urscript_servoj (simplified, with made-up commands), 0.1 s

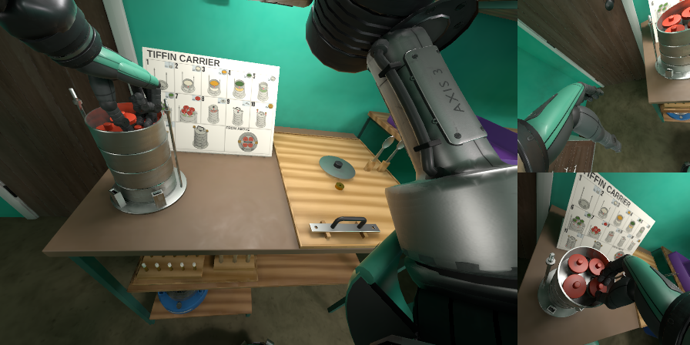R joints 141 14 -111 85 94 -100 116, 565 -63 202, -1 1 -100, 57 -82 -1, 17, tips 15 31 125, 24 63 125, 6 63 125, -10 40 63, -21 40 56. L joints 104 72 -52 127 82 -98 51, 458 244 246, 0 0 -100, -100 0 0, 96, tips 15 12 123, 21 -106 124, 4 -106 125, -13 -107 122, -28 -104 102. Torso joints 150. Base. Head -35 29. Camera 184 -52 395, 57 -50 -65, -56 -82 14
right: servoj([2.4560, 0.2481, -1.9457, 1.4920, 1.6361, -1.7540, 2.0292])
right: rq_move(209)
right: set_thumb([0.015, 0.031, 0.125])
right: set_index([0.024, 0.063, 0.125])
right: set_middle([0.006, 0.063, 0.125])
right: set_ring([-0.010, 0.040, 0.063])
right: set_little([-0.021, 0.040, 0.056])
left: servoj([1.8064, 1.2572, -0.9087, 2.2153, 1.4310, -1.7036, 0.8837])
left: rq_move(0)
left: set_thumb([0.015, 0.012, 0.123])
left: set_index([0.021, -0.106, 0.124])
left: set_middle([0.004, -0.106, 0.125])
left: set_ring([-0.013, -0.107, 0.122])
left: set_little([-0.028, -0.104, 0.102])
set_torso([0.150])
set_base([0.000, 0.000, 0.0000])
set_head([-0.6129, 0.5132])

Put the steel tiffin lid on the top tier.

right: rq_move(208)
right: set_middle([0.007, 0.063, 0.125])
right: set_ring([-0.010, 0.041, 0.066])
right: set_little([-0.021, 0.040, 0.058])
set_head([-0.6108, 0.5128])
